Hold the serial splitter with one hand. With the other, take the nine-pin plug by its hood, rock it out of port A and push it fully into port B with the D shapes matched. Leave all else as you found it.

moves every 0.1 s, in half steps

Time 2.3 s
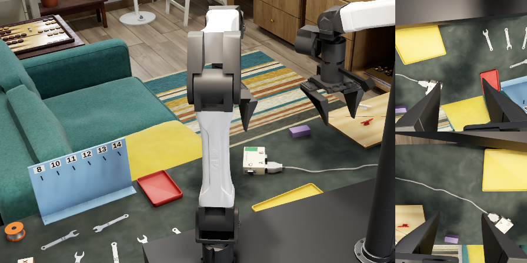C533 R579679533499600500406499466075 L512664503500600500406500466075

R500500500500500500471
R495504503503496504500 L503506505504502499500
R487512507506488509500 L507518515510504498500
R481522508511480512500 L511530524515506495500
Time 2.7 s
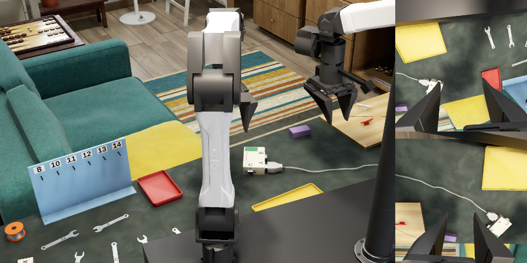C533 R578680534496600502407497462046 L512666505501600504405502468075

R473528509516474517500 L515540534521508494500
R467528511516470521500 L516542538525510493500
R466528513517468523500 L516544540527510493500
R466530513518468521500 L518544539527512491500
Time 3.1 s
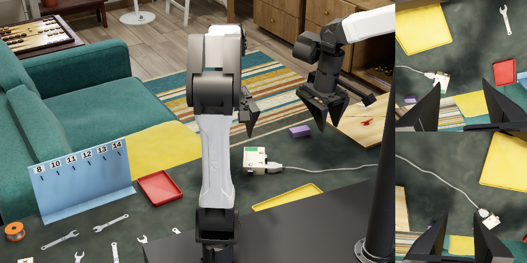C533 R572686536482598511417491445046 L515674512506598519404511474075

R467530511518468521500 L518546539525512491500
R467530509517468523500 L518546539525512493500
R467530511517468523500 L518546539525510493500
R465530511517468523500 L518544539527510493500
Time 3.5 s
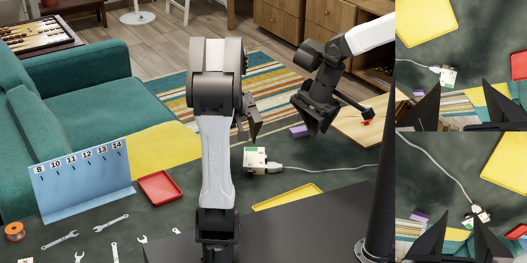C533 R566692539466593516432488428046 L518683519512593534403519483075

R465528511516468521500 L518542539527510493500
R465528509518468521500 L520544539527512493500
R465528509518468521500 L520544537525512493500
R467532509516468521500 L520546537525510491500
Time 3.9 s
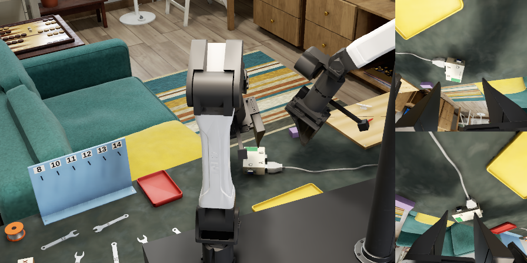C533 R559697541450585519449489414046 L522691527519585549404526493075

R467534509516468521500 L517548535523510491500
R467536507516468521500 L519550535523512493500
R469536508516468521500 L520550537523512493500
R469534508516468519500 L517548535523510493500
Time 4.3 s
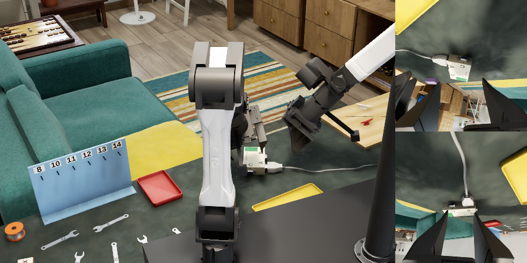C533 R553703543435574516470493405046 L525700535527575561405531504075

R469534508516468519500 L519546535525512493500
R473530507514472518500 L514542530521510494500
R481526506511478514500 L515534524517508495500
R488518502506486509500 L511524514509506496500
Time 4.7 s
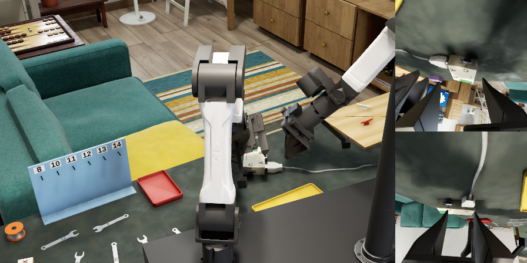C533 R548708545426566511485499401046 L528706540532566568406533513075

hold
L502508498500502500500
R502506500
hold
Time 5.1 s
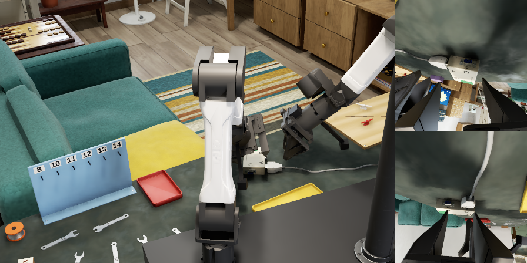C533 R547709545424565510487500401046 L528707541534564569407533514075

R499508494 L502516500502502500500
R492510489500498502500 L506534501504504499500
R487514488500500502500 L505542505
R484516483500500502500 L502536510502502500500
